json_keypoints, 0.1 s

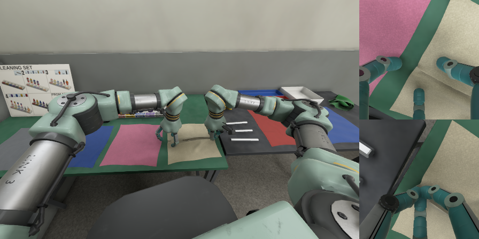R 421 -307 25, -3 -13 -99, 24 96 -14, 0, tips 0 -2 147, 6 5 147, -6 5 146. L 474 -86 25, 3 14 -99, 72 -69 -7, 56, tips 0 36 147, 31 -18 146, -31 -18 147. Base. Head -17 43. Camera 105 -27 506, 70 -21 -69, -30 -96 0
{"right": {"points": [424.9, -290.7, 144.0, 418.5, -316.2, 26.5, 423.2, -296.9, 23.8], "thumb": [0.0, -2.2, 147.4], "index": [6.0, 5.2, 146.9], "middle": [-5.5, 5.4, 146.4]}, "left": {"points": [469.4, -102.7, 143.5, 501.1, -112.2, 22.0, 446.0, -59.7, 27.5], "thumb": [0.0, 36.2, 146.8], "index": [31.3, -17.9, 146.3], "middle": [-31.4, -18.2, 146.7]}, "base": [0.0, 0.0, 0.000], "head": [-0.300, 0.750]}

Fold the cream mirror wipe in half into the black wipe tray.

{"right": {"points": [425.0, -291.3, 147.5, 413.8, -336.0, 32.7, 428.0, -278.3, 24.5], "thumb": [0.0, 26.0, 126.9], "index": [-25.5, -14.4, 117.6], "middle": [24.8, -14.5, 118.1]}, "left": {"points": [469.1, -101.8, 144.1, 501.0, -111.4, 22.6, 445.5, -58.5, 28.1], "thumb": [0.0, 36.5, 146.7], "index": [31.2, -17.9, 146.3], "middle": [-30.9, -18.1, 146.5]}, "head": [-0.302, 0.750]}
